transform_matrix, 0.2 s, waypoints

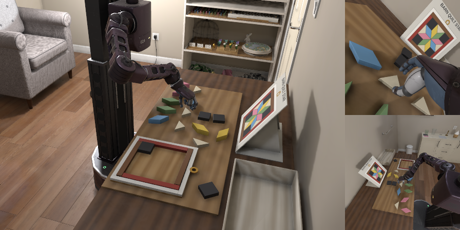R 431 -133 57, 0 0 -100, 98 19 0, 42, tips 13 12 104, 20 67 105, 5 67 105, -8 34 56, -18 33 50. Base. Camera 920 -1322 824, -36 76 -54, 89 45 3
matrix: -0.186 0.983 0.000 0.431 0.983 0.186 0.002 -0.133 0.002 0.000 -1.000 0.057; gripper: 0.042; thumb: 0.013 0.012 0.104; index: 0.020 0.067 0.105; middle: 0.005 0.067 0.105; ring: -0.008 0.034 0.056; little: -0.018 0.033 0.050
base: 0.000 0.000 0.000

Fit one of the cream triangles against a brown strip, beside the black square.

matrix: -0.187 0.982 -0.006 0.431 0.982 0.187 -0.003 -0.132 -0.001 -0.006 -1.000 0.041; index: 0.020 0.066 0.105; middle: 0.005 0.066 0.105
